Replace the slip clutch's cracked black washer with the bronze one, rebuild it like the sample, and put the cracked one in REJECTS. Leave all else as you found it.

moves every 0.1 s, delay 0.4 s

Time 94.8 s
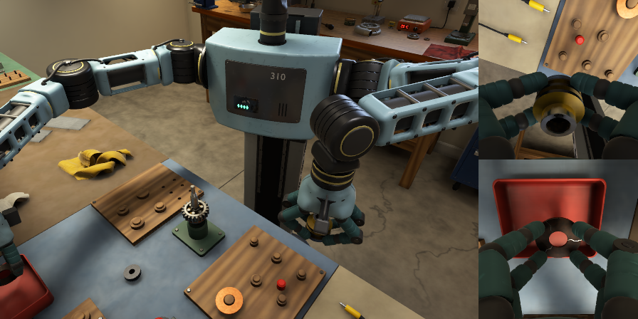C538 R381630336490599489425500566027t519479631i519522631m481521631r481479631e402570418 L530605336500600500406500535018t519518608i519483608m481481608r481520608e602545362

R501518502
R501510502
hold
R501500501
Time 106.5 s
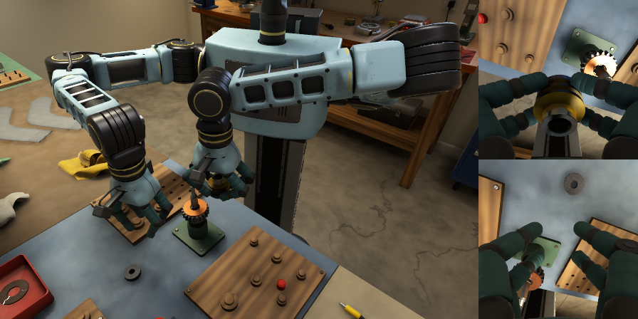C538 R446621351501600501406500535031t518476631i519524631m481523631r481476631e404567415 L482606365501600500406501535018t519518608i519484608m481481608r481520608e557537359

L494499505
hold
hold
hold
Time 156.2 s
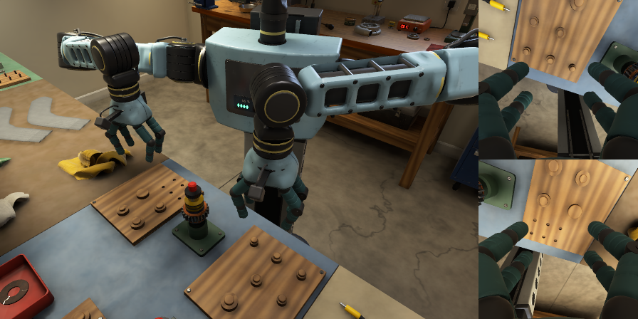C538 R438602396500600500407500536061t519462631i519538631m481538631r481462631e391565454 L509598344500600500406500535060t519538631i519462631m481462631r481538631e584540357

done
